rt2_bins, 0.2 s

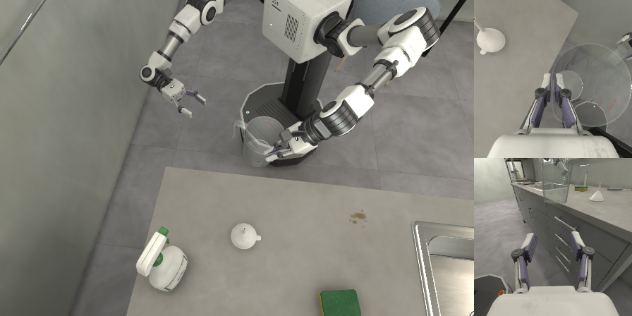R 665 121 333, -24 97 -8, 97 24 0, 60. L 628 466 429, 55 -37 -74, -34 -92 20, 5. Camera 959 729 1159, -30 -38 -88, -79 62 0

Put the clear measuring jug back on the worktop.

0 128 128 128 128 128 128 95 125 166 140 128 127 146 255
